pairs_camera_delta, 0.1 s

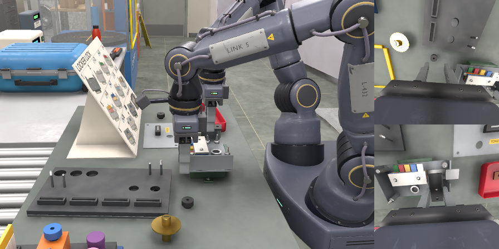R 61 -1 1047, -2 92 39, -8 -39 92, 31. L -7 83 832, -2 92 38, -7 -38 92, 38. Base. Camera 505, 2 -92 -39

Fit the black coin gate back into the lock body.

R: position x=+0 y=+10 z=+3 rotation rx=-0.2 ry=+0.0 rz=+0.0 grip=-30 | L: position x=-14 y=+27 z=-45 rotation rx=+0.1 ry=+0.1 rz=+0.0 | base forward=+0 left=+0 turn_left=+0.0
